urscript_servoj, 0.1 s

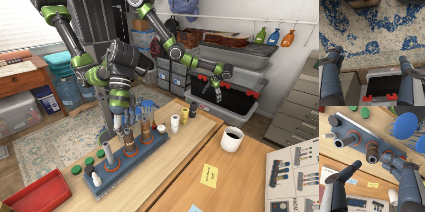R joints -14 29 95 -33 -97 -135, 641 -145 1027, 0 1 -100, -73 69 0, 47, tips 0 -33 145, 12 32 147, -12 31 147. L joints 41 33 46 -26 -110 -43, 442 593 790, 0 0 -100, -100 0 0, 126, tips 0 75 145, 12 -74 147, -12 -74 147. Torso joints 658. Base. Camera 1014 -248 1383, -68 44 -59, 55 84 -1
servoj([-0.2358, 0.5020, 1.6500, -0.5684, -1.6971, -2.3536]) # right
rq_move(160) # right
set_thumb([0.000, -0.033, 0.145]) # right
set_index([0.012, 0.032, 0.147]) # right
set_middle([-0.012, 0.031, 0.147]) # right
servoj([0.7128, 0.5844, 0.8056, -0.4623, -1.9184, -0.7533]) # left
rq_move(0) # left
set_thumb([0.000, 0.075, 0.145]) # left
set_index([0.012, -0.074, 0.147]) # left
set_middle([-0.012, -0.074, 0.147]) # left
set_torso([0.658])
set_base([0.000, 0.000, 0.0000])

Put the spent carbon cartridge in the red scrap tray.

servoj([-0.2366, 0.4818, 1.6342, -0.5666, -1.6671, -2.3336]) # right
rq_move(159) # right
set_middle([-0.012, 0.032, 0.146]) # right
set_base([0.000, 0.000, -0.0002])
